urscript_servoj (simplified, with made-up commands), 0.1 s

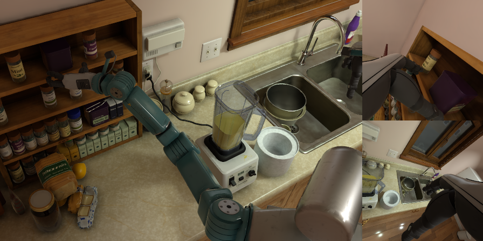R joints 162 -12 -108 27 -53 109 -140, 346 12 769, 0 0 -100, 100 0 0, 96, tips 15 -12 123, 21 106 124, 4 106 125. L joints 73 29 45 77 -50 -58 79, 385 822 559, 69 66 -30, 70 -72 1, 96, tips 15 12 123, 21 -102 125, 4 -106 125. Torso joints 492. Camera -484 308 1391, 67 10 -74, 22 -97 7
right: servoj([2.8278, -0.2123, -1.8852, 0.4629, -0.9240, 1.8943, -2.4502])
right: rq_move(0)
right: set_thumb([0.015, -0.012, 0.123])
right: set_index([0.021, 0.106, 0.124])
right: set_middle([0.004, 0.106, 0.125])
left: servoj([1.2766, 0.5147, 0.7897, 1.3462, -0.8785, -1.0184, 1.3716])
left: rq_move(0)
left: set_thumb([0.015, 0.012, 0.123])
left: set_index([0.021, -0.102, 0.125])
left: set_middle([0.004, -0.106, 0.125])
set_torso([0.492])

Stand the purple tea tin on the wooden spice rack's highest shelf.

right: servoj([2.8283, -0.2110, -1.8849, 0.4652, -0.9238, 1.8932, -2.4490])
left: servoj([1.2161, 0.4440, 0.8189, 1.5965, -0.8250, -1.1271, 1.2325])
left: rq_move(1)
left: set_thumb([0.015, 0.013, 0.123])
left: set_index([0.021, -0.106, 0.124])
